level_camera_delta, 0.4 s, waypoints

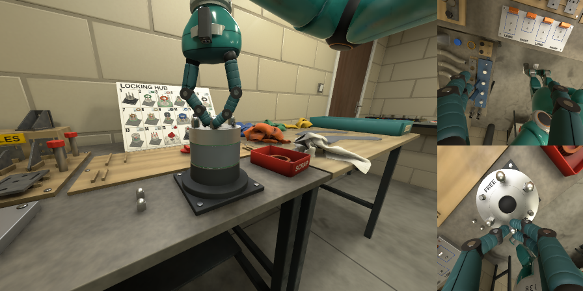R -12 18 254, 0 100 1, 99 0 -16, 2, tips 0 -9 145, 12 8 146, -12 11 146. L -460 -245 -171, 0 100 0, 77 0 64, 126, tips 0 75 145, 12 -74 147, -12 -74 147. Base. Head -40 15. Camera 1018, 0 26 97, 100 0 0

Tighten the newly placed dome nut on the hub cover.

R502500501500585500498t500507497i500496498m500494498 L500500500 B500500500
